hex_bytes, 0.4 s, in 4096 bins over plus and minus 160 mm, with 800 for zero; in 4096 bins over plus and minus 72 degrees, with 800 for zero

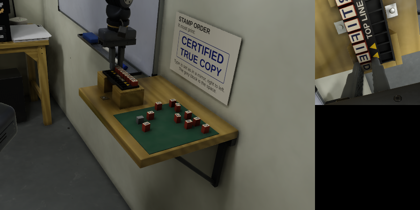R -99 397 1005, -1 100 0, -85 -1 -53, 16. Base. Camera 1304, 4 47 88, 100 -9 0

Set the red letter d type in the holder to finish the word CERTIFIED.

7F7804805800800800B6D800800800
